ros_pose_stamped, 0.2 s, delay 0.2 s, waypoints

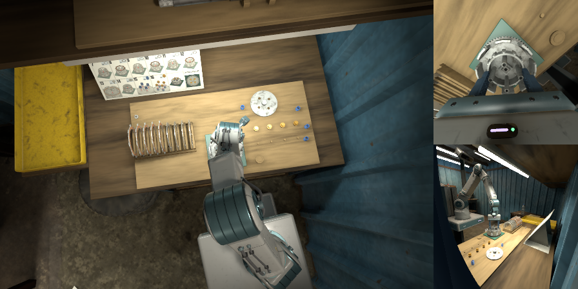R 460 43 90, 0 0 -100, -77 -64 0, 66. Base. Camera 284 122 1128, 18 -5 -98, -23 -97 0
pose: {position: {x: 0.4603, y: 0.0429, z: 0.0904}, orientation: {x: 0.905, y: -0.426, z: 0.002, w: 0.000}}
gripper: {position: 0.0662}
base: {forward: 0.0000, left: 0.0000, turn_left: 0.000}

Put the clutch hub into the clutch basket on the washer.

pose: {position: {x: 0.4603, y: 0.0430, z: 0.0903}, orientation: {x: 0.905, y: -0.426, z: 0.003, w: -0.001}}
gripper: {position: 0.0782}
